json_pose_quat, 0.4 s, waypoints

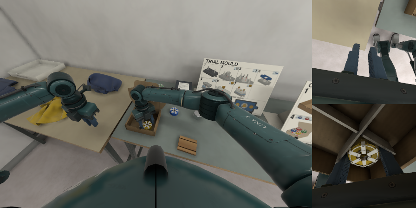R 438 49 28, -17 -13 -98, 54 -84 2, 55. L 373 284 141, 0 0 -100, -24 -97 0, 18. Base. Head 0 46. Camera 110 0 535, 70 0 -72, 0 -100 0
{"right": {"position": [0.438, 0.049, 0.028], "rotation": [0.038, 0.954, 0.281, -0.101], "gripper": 0.055}, "left": {"position": [0.373, 0.284, 0.141], "rotation": [0.002, 0.993, -0.122, 0.001], "gripper": 0.018}, "base": [0.000, 0.000, 0.000], "head": [-0.001, 0.801]}

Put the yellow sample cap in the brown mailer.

{"right": {"position": [0.438, 0.049, 0.029], "rotation": [0.037, 0.954, 0.281, -0.101], "gripper": 0.065}, "left": {"rotation": [0.002, 0.992, -0.127, 0.002]}}
